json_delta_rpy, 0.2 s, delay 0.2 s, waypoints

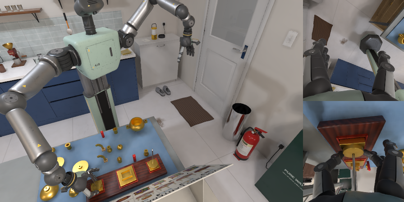R 565 -444 67, 19 44 -88, -91 42 1, 46, tips 0 -33 145, 23 78 145, 0 31 146, -23 78 145. L 456 470 427, 0 0 -100, 0 -100 0, 126, tips 0 76 145, 23 -74 147, 0 -74 147, -23 -74 147. Base. Camera 1039 -488 906, -55 55 -63, 73 68 -3

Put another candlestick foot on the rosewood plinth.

{"right": {"position": {"x": -0.9, "y": -0.5, "z": -3.8}, "rotation": {"roll": 0.0, "pitch": 0.0, "yaw": -0.1}, "grip": 0.25, "thumb": {"thumb_x": 0.0, "thumb_y": 19.8, "thumb_z": -5.0}, "index": {"index_x": 0.0, "index_y": -0.1, "index_z": 0.1}, "middle": {"middle_x": 0.0, "middle_y": -29.5, "middle_z": -9.9}, "ring": {"ring_x": 0.0, "ring_y": -0.1, "ring_z": 0.1}}, "left": {"position": {"x": -0.8, "y": 0.9, "z": -0.7}, "rotation": {"roll": 0.0, "pitch": -0.1, "yaw": 0.0}}, "base": {"forward": -0.1, "left": -0.1, "turn_left": 0.0}}
